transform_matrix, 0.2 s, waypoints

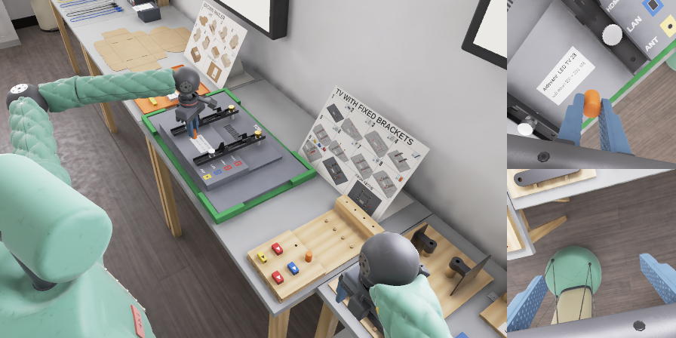R 519 -293 290, 0 0 -100, 0 -100 0, 110. L 574 581 146, 0 0 -100, -87 -50 0, 18. Camera 161 -462 1019, 39 61 -69, 84 -54 0
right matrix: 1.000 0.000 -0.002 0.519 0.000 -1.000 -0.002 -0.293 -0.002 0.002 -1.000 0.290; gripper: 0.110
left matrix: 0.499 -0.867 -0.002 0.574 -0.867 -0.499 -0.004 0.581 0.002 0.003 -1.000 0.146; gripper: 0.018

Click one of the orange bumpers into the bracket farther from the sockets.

right matrix: 1.000 0.000 -0.001 0.519 0.000 -1.000 -0.001 -0.294 -0.001 0.001 -1.000 0.289
left matrix: 0.508 -0.861 0.000 0.559 -0.861 -0.508 0.002 0.679 -0.002 -0.001 -1.000 0.145; gripper: 0.009
